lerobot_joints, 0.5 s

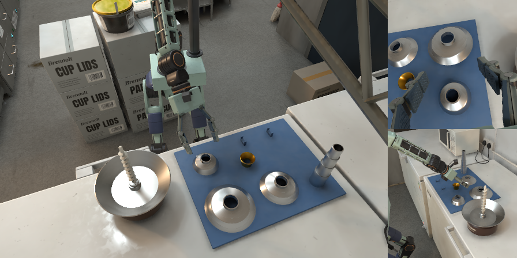R joints 20 11 20 118 46 16 -64, 604 50 177, 64 24 -73, 35 -94 0, 93. Torso joints 312. Base. Camera 1136 -50 870, -65 9 -75, 16 99 -2
{"j1.pos": 20.2, "j2.pos": 11.4, "j3.pos": 19.7, "j4.pos": 117.8, "j5.pos": 46.3, "j6.pos": 15.8, "j7.pos": -63.9, "grip.pos": 67, "t1.pos": 311.6, "forward.pos": 0.0, "left.pos": 0.0, "turn_left.pos": 0.0}

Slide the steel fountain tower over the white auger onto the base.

{"j1.pos": -4.2, "j2.pos": 15.6, "j3.pos": 9.8, "j4.pos": 112.6, "j5.pos": 29.2, "j6.pos": 11.8, "j7.pos": -39.0, "grip.pos": 82, "t1.pos": 311.6, "forward.pos": -0.1, "left.pos": -0.3, "turn_left.pos": 0.0}
